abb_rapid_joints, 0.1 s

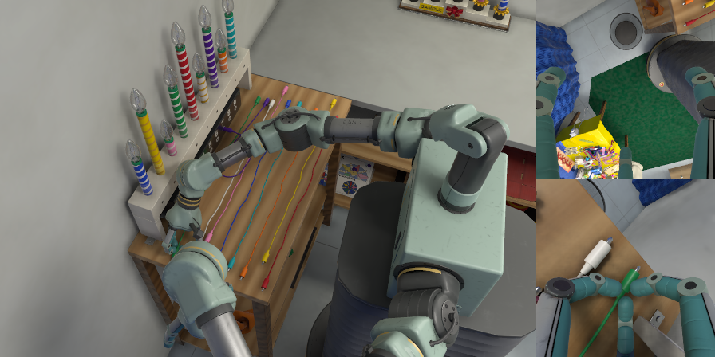R joints 73 9 -89 50 115 -59 36, 653 41 8, 16 52 -84, 95 14 27, 13, tips 0 -14 133, 13 7 133, -13 7 133. L joints 138 58 -111 107 -107 128 -88, 401 333 362, 0 0 -100, 0 -100 0, 142, tips 0 82 147, 71 -41 147, -71 -41 147. Torso joints 327. Base. Camera 192 618 1303, 18 -55 -82, -96 -27 -3
T_ROB_R: MoveAbsJ [73.5,8.9,-89.0,50.0,115.1,-59.3,36.0], vmax, fine, tool0;
T_ROB_R: g_MoveTo 12.7;
T_ROB_R: Set_thumb [0.0,-13.8,132.8];
T_ROB_R: Set_index [12.5,7.3,132.8];
T_ROB_R: Set_middle [-12.9,7.2,132.7];
T_ROB_L: MoveAbsJ [137.8,57.8,-111.5,106.7,-106.6,127.8,-88.3], vmax, fine, tool0;
T_ROB_L: g_MoveTo 142.1;
T_ROB_L: Set_thumb [0.0,82.0,146.6];
T_ROB_L: Set_index [71.1,-41.0,146.5];
T_ROB_L: Set_middle [-71.1,-41.0,146.5];
Set_torso [326.6];
Set_base [0.0,0.0,0.0];

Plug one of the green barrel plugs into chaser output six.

T_ROB_R: MoveAbsJ [72.8,7.9,-88.5,48.0,115.5,-59.7,34.3], vmax, fine, tool0;
T_ROB_R: g_MoveTo 5.0;
T_ROB_R: Set_thumb [0.0,-8.8,132.8];
T_ROB_R: Set_index [8.5,4.3,132.8];
T_ROB_R: Set_middle [-7.9,5.2,132.7];
T_ROB_L: MoveAbsJ [137.7,57.8,-111.5,106.6,-106.7,127.7,-88.4], vmax, fine, tool0;
Set_base [0.1,0.0,0.0];
